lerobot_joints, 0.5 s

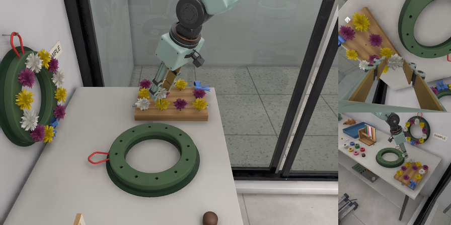R joints 34 41 83 -5 32 9, 858 -585 132, 31 -27 -91, 64 77 -1, 58. Torso joints 55. Base. Camera 812 238 655, 2 -80 -61, -100 -2 -1
{"j1.pos": 34.4, "j2.pos": 40.9, "j3.pos": 82.8, "j4.pos": -4.7, "j5.pos": 32.2, "j6.pos": 8.5, "grip.pos": 33, "t1.pos": 55.1, "forward.pos": 0.0, "left.pos": 0.0, "turn_left.pos": 0.0}

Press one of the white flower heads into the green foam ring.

{"j1.pos": 30.3, "j2.pos": 42.2, "j3.pos": 84.8, "j4.pos": -4.8, "j5.pos": 28.9, "j6.pos": 9.6, "grip.pos": 33, "t1.pos": 55.1, "forward.pos": 0.0, "left.pos": 0.0, "turn_left.pos": 0.0}
